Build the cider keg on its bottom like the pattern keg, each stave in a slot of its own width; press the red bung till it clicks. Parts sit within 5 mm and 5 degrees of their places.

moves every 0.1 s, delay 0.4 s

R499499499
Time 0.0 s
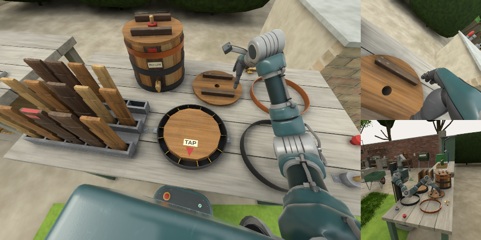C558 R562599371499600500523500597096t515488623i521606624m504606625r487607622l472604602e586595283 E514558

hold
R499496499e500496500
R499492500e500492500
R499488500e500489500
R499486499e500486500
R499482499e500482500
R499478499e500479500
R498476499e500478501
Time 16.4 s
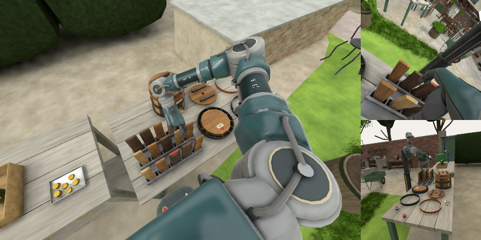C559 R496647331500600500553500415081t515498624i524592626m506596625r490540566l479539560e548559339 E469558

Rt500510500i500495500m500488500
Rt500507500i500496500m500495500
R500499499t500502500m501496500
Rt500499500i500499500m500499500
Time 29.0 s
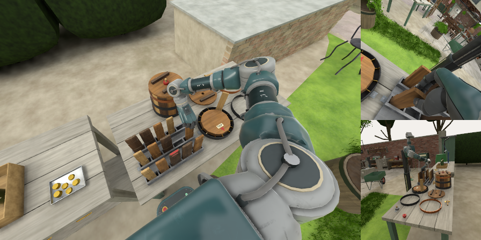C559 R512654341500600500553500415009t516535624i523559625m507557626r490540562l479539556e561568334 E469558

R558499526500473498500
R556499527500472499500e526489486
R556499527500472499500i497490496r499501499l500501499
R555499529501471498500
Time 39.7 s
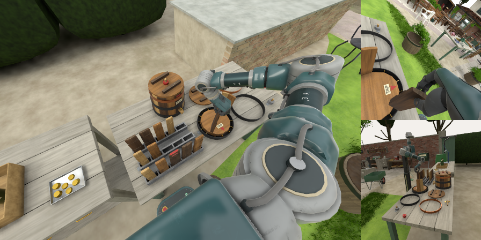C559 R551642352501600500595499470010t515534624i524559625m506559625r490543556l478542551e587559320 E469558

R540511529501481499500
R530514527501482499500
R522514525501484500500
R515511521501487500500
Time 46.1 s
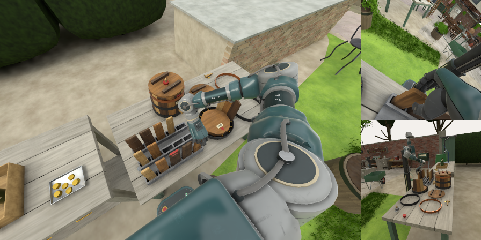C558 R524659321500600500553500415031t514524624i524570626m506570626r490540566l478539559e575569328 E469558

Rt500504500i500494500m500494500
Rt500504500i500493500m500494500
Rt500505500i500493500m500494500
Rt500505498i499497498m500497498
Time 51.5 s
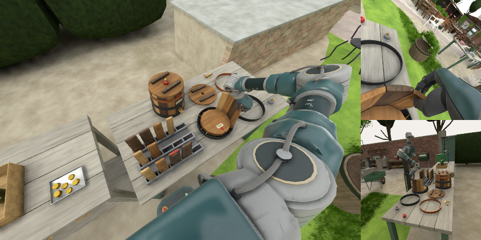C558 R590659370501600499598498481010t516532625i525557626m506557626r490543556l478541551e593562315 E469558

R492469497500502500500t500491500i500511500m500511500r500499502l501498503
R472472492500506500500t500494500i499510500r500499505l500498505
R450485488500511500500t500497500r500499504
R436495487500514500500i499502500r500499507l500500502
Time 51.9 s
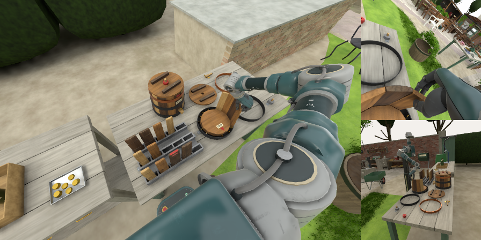C559 R590657370501600499598498481015t515530625i525559626m506560626r490543556l478541551e593561314 E469558

R432499487500515500500l500501503
R433500487500515500500r500499504e470508524
R434500486500515501500r500500502
R435498487501515501500l501500501
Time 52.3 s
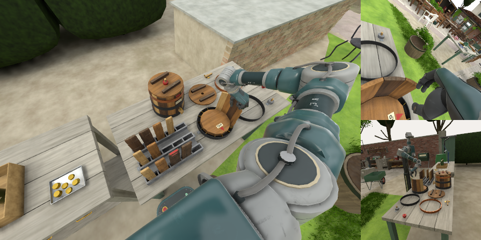C558 R576648367501600499595499470032t515523625i524570626m506570626r490541561l478539555e593560315 E469558

R434500486500515500500l501499502
R434500487500514500500l500500501
R433500488500514501500l500499501
R434499489501514501500
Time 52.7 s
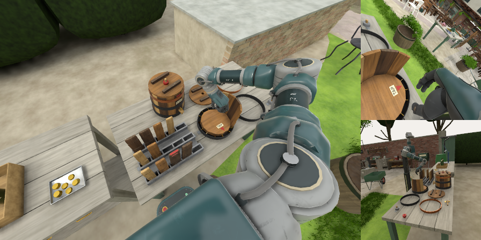C559 R552648362501600499588499453032t515523625i524570626m506570626r490540565l478540558e581563324 E469558

R434499489501514501500
R434499489501514500500
R435501489500514500500
R439507490500513501500
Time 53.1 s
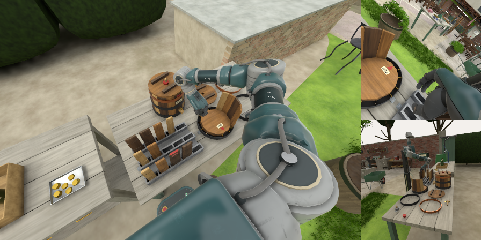C559 R525648357501600499576499435032t515523625i524570626m506570626r490540566l478540559e565569332 E469558

R447514492501511501500
R468524494
R488529497501502501500
R500521498
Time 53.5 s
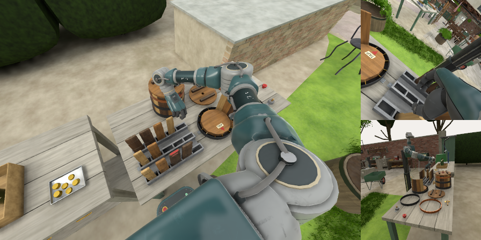C559 R494648353501600499560499420032t515523625i524570626m506570626r490540566l478539559e546575336 E469558

R501507499
hold
R499499499500500500500
hold
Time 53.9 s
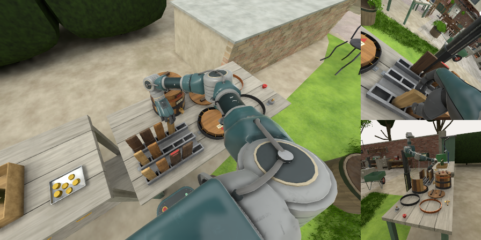C559 R483658351500600500553500415032t515523625i524570626m506570626r490540566l478539559e533581335 E469558

hold
Rt500504500i500496500m500496500
Rt500506500i500494500m500494500
Ri500494500m500494500
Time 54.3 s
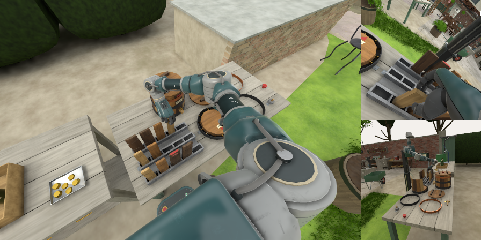C559 R483659351500600500553500415032t515523625i524570626m506570626r490540566l478539559e532582335 E469558

R500499498t500505500i500494500m500494500
Rt500505500i500494500m500494500
Rt500505500i500494500m500494500
Rt500505500i500493500m500494500
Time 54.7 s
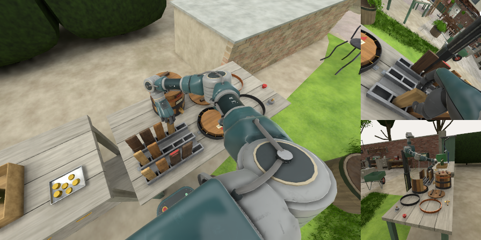C559 R483659351500600500553500415024t515527625i524566626m506566626r490540566l478539559e532582335 E469558

Rt500505500i500493500m500494500
Rt500505498i499497498m500497498
Rt501515495i498494497m499494496r500500498l501501498
Rt502524490i498491495m499491494r500500497
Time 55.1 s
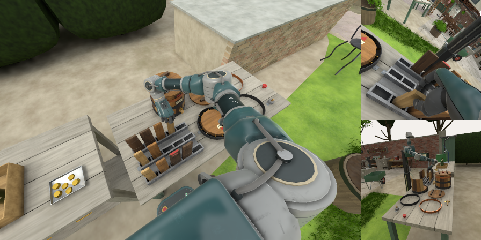C559 R483659351500600500553500415012t515532625i524559626m506559626r490540566l478539559e532582335 E469558

Rt503525490i498489495m499489494l501500497
R500497498i498488495m500488494r500500497l500500498
R500485498r500500497l500500498
R500471499r500500497l500500498
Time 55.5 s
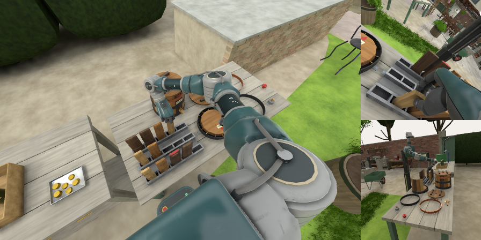C559 R483659351500600500553500415009t515533624i523557626m506557625r490540565l479539558e532582335 E469558

R500461499r500500497l501501498
R504460499e511474507
R523471498500498499500r500501497l500501498e522473506
R544485499500495499500
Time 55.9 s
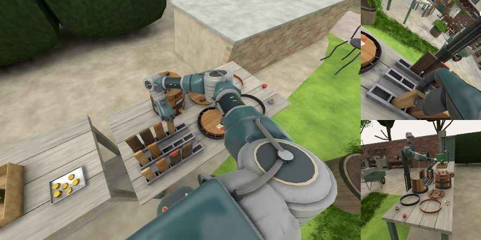C559 R483655351500600500553500415008t516535624i524557625m507557625r490540561l479540556e533581335 E469558

R558495498499494500500
R561498498499494500500r499501498l500501498
R561499498499494499500
R559499499500494499500
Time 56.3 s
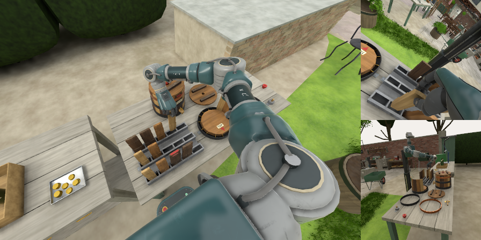C559 R487643351500600500554500416008t516535624i524557625m508557625r490541559l479541554e540571338 E469558

R559499499500494499500r500502499
R560499498500494499500
R561499498500494499500
R561499499500493499500
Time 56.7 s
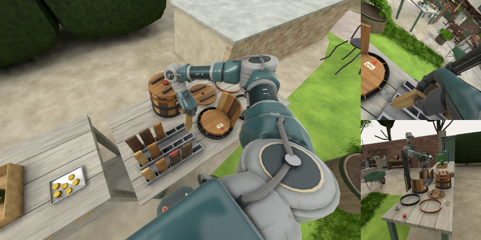C559 R514642351500600499562499422008t516535624i524557625m508557625r490542556l478542551e560567334 E469558

R560499500499493499500
R559499500499493499500
R558502501500493499500
R556505501500493499500
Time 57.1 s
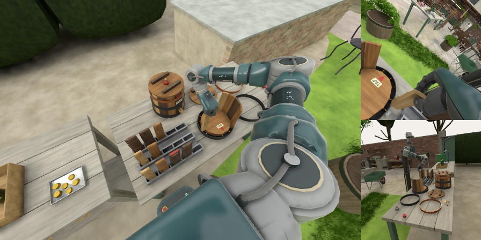C559 R540642352501600500569499428008t516535624i524557625m508557625r490543556l478542551e578563326 E469558

R549510502500493499500
R541513502500493499500
R533513503500494499500
R527510503501495500500
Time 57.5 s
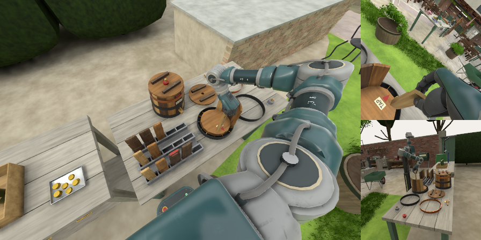C559 R564643353501600499576498435008t516535624i524557625m508557625r490543556l478542551e591560317 E469558

R520508503501496500500
R514505501500497500500
R507502500500498499500
hold
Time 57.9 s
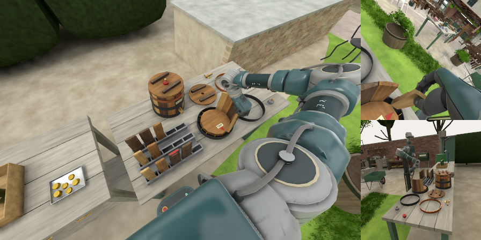C559 R581648355502600499582498442008t516535624i524557625m508557625r490543556l478542551e596558311 E469558

hold
hold
R503500504500500502500
R505502509499499503500
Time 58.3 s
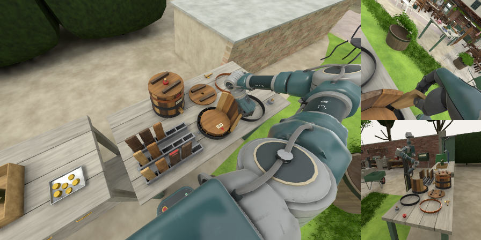C559 R586650356502600499584498446008t516535624i524557625m508557625r490543556l478542551e597558310 E469558

R501505510
R495508507
R495511502
R499513498
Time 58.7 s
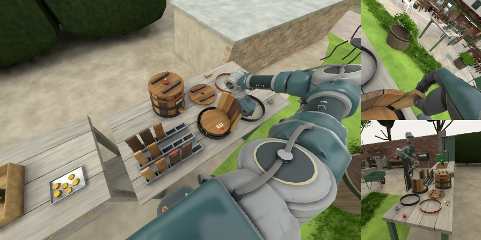C558 R587651357501600499584499446008t516535624i524557625m508557625r490543556l478542551e598558310 E469558

R501514496
R501513496
R500507497
hold
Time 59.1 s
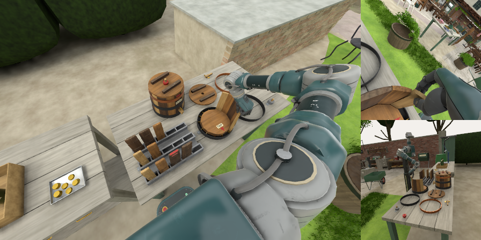C559 R586654360500600498584499446008t516535624i524557625m508557625r490543556l478542551e595560313 E469558

hold
hold
Rt502518494i498491497m498491496
R500499499t501506498i499497499m499497499
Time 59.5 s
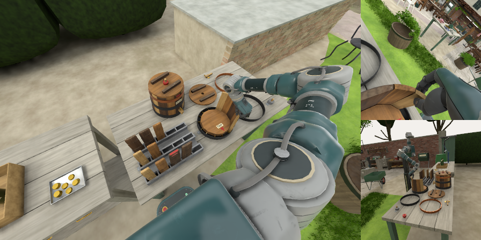C559 R586659359500600498584499446008t516535624i524557625m508557625r490543556l478542551e593562314 E469558

Rt500499500i500501500m500501500
R499498499t500499500i500501500m501501500
R499497499t500499500i500502500m501502500
R499494498t500498500i500502500m500502500
R498480497t500495500i500506500m500507500r500499501l500499501
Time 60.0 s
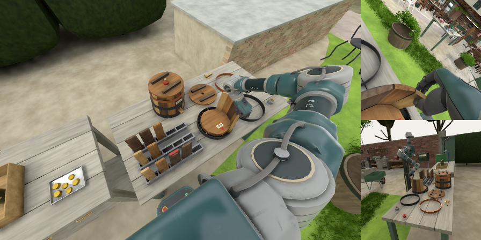C558 R587659359500600498584499446009t516534624i524558625m507558626r490543556l478542551e594562314 E469558

R493468494500501500500t500491500i500510500m499510500r500499502
R475473483500504500500t499493500r500498506l501498505
R455486471500506500500r500499504l500499504
R443495465500507500500r500498507l500499503
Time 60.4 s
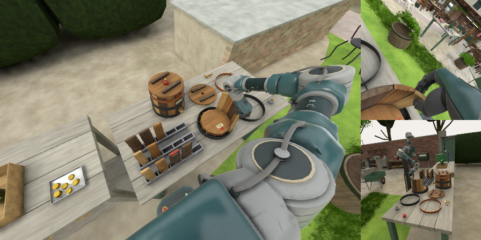C559 R586657359500600498585499447014t516531624i524560625m508561626r490543556l478542551e594562314 E469558

R440498463500508500500r500499505l501498503e490503511
R441500462500508500500l501499503
R441500463500508500500r500500502
R441500462500508500500
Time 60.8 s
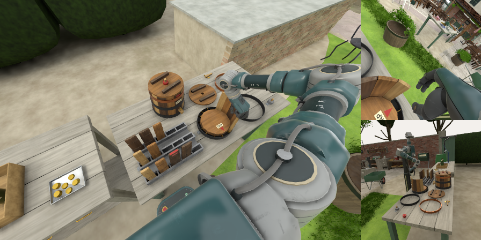C558 R574648351500600498581499442031t515524624i524570625m507570626r490541561l478540555e596559311 E469558

R440500462500508501500l500500501
R440501463500508501500
R440501463500509501500e468513521
R440500463500509500500
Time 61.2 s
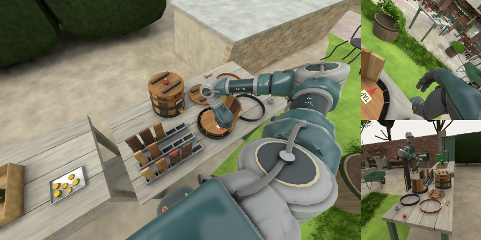C558 R553648338500600499575499434032t515523624i524570625m507570626r490540565l479538558e591561317 E469558

R440500464500508500500l500501501
R440500464500508501500
R441501464500508501500
R444507466500507501500
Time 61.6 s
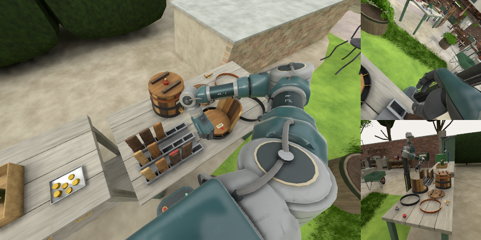C558 R529648323500600500567500426032t515523624i524570625m507570626r490540566l479538559e580567325 E469558

R451514470500506500500
R470524481500504500500
R489530492e486513498
R500522498
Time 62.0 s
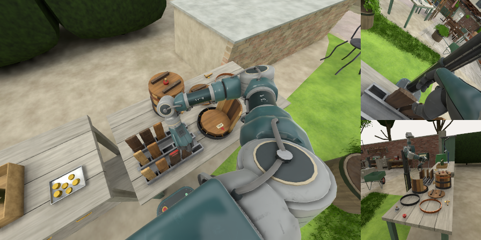C558 R502648307500600500557500418032t515523624i524570625m507570626r490540566l478539560e562575332 E469558

hold
R500501499
hold
hold
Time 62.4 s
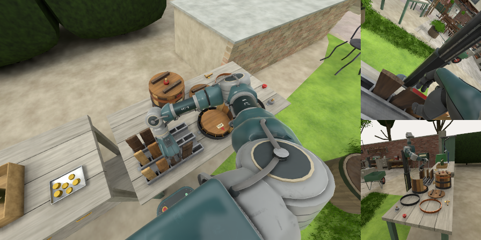C558 R492658301501600500553499415032t515523624i524570625m507570626r490540566l478539560e549583333 E469558

hold
hold
Rt500505500i500494500m499494500
hold
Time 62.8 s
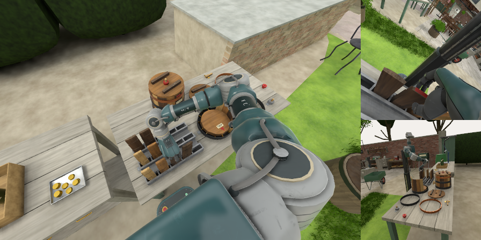C558 R491659301500600500553500415032t515523624i524570625m507570626r490540566l478539560e548583333 E469558

Rt500505500i499494500m500494500
Rt500505500i499494500m500494500
Rt500504500i500494500m500494500
Rt500504500i500494500m500494499
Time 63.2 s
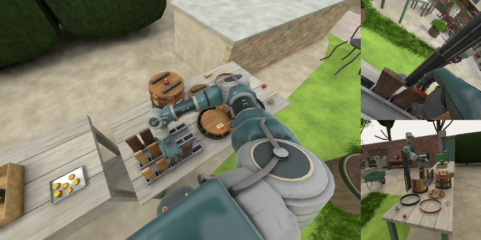C558 R491659301500600500553500415027t515526624i524567626m506567626r490540566l478539560e548583333 E469558

Rt500504500i500494500m500494499
Rt500501499i500498499m500498499
Rt501510497i499496498m500496498r500500499l501500499
Rt502520493i498492496m499492496r500500497l501500497
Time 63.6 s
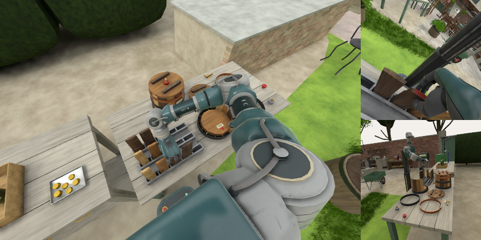C558 R491659301500600500553500415015t515531624i524561626m506561626r490540566l478539560e548583333 E469558

Rt503526491i498489496m499489495
Rt503524491r500500497
R499491499i498488496m500489495r500500497l500500498
R499477499l500500498
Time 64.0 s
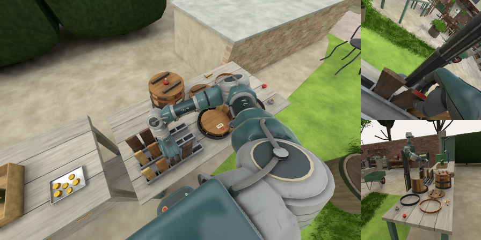C558 R491659301500600500553500415012t515531624i524558625m506558625r490540565l479539559e548583333 E469558

R499468499t502523491m499488494r500500497l500500498
R500467498r500500497l501501498
R498472500500501500500
R495477504500504500500r500501498l500501498
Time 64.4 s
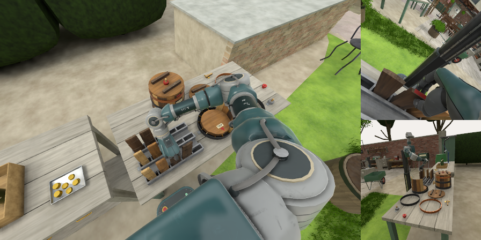C558 R491657301500600500553500415010t515533624i524558626m507558625r490540562l479539556e549583333 E469558

R492484513500506500500
R492492523500508500500
R501497530500507500500r499501498l500501498
R516499533
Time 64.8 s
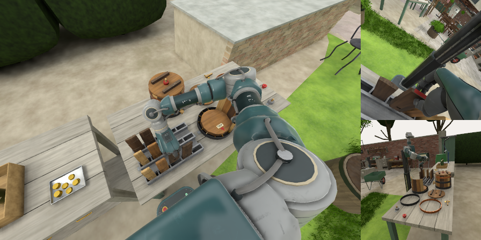C558 R491645302500600500552500415010t515533624i524558626m506558625r491540559l479540554e550578335 E469558

R530500531500500500500
R539500528500498500500i497487495r500502499
R543499524500497500500
R545499522500496499500
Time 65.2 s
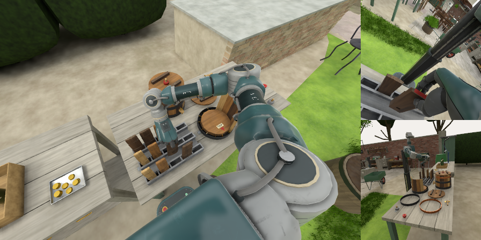C559 R490641312500600500544500410010t515533624i524558626m506558625r490541557l478541552e553575335 E469558

R546499519500496499500
R547499517500496499500
R550499516
R555499516500498499500
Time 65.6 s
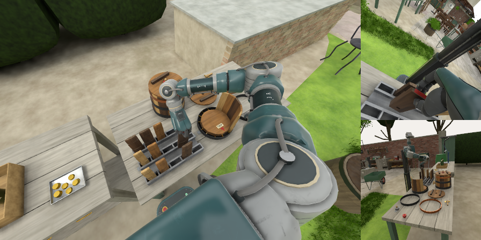C559 R504642323499600499546499411010t515533624i523558626m506558625r490543556l478542551e565571332 E469558

R559499515
R560498515500499500500
R558500514
R556502514
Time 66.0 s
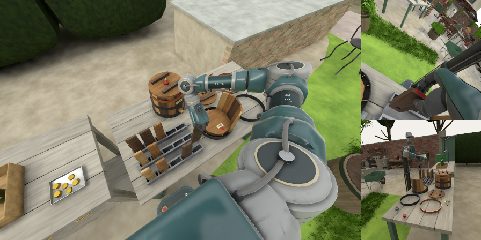C559 R524642331500600499550499414010t515533624i523558626m506558625r490543556l478542551e578567326 E469558

R551507513500499499500
R545511513
R537513511500499499500
R530512509500499499500
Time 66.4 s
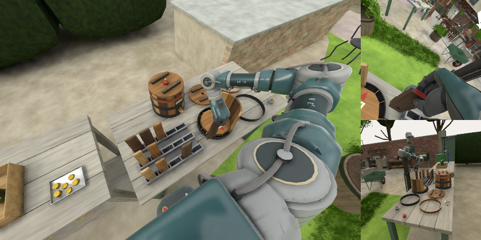C558 R551642339499600498551499414010t515533624i523558626m506558625r490543556l478542551e591561316 E469558

R524509506
R517506504501499500500
R510503502501499500500
R504501500
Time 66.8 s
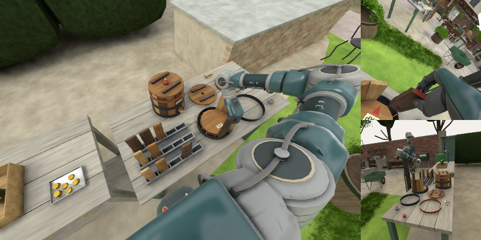C559 R569647345500600498552498415010t515533624i523558626m506558625r490543556l478542551e596559311 E469558

hold
hold
hold
R503499502500499498500
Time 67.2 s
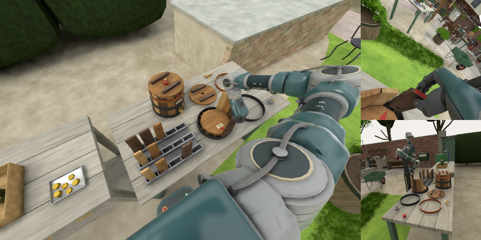C559 R575650347500600498553499416010t515533624i523558626m506558625r490543556l478542551e597559311 E469558

R506501506500499497500
R504505509e492502509
R500508509501500499500
R498510505501500499500
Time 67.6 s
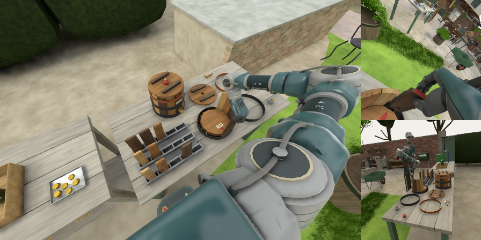C559 R576650347500600498554498416010t515533624i523558626m506558625r490543556l478542551e597560311 E469558

R500513497
R501514495
R500513496
hold
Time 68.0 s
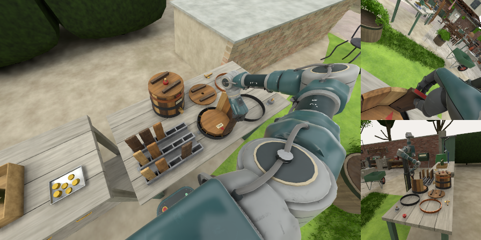C559 R577652351503600499554497416010t515533624i523558626m506558625r490543556l478542551e594560314 E469558

R499501498
R499499498
hold
Rt501517494i499490496m500491496
